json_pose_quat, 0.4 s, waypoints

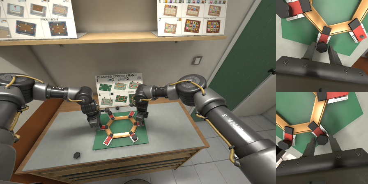R 522 23 68, 0 0 -100, 97 -25 0, 41. L 455 323 68, -1 0 -100, -95 -30 0, 41. Base. Camera 134 9 689, 76 8 -65, 10 -99 0
{"right": {"position": [0.522, 0.023, 0.068], "rotation": [0.002, -0.791, -0.612, 0.001], "gripper": 0.041}, "left": {"position": [0.455, 0.323, 0.068], "rotation": [0.001, 0.805, -0.593, -0.002], "gripper": 0.041}, "base": [0.000, 0.000, 0.000]}

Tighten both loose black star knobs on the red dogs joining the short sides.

{"right": {"rotation": [0.001, -0.387, -0.922, 0.001]}, "left": {"position": [0.455, 0.322, 0.068], "rotation": [0.001, 0.993, -0.120, -0.002]}}
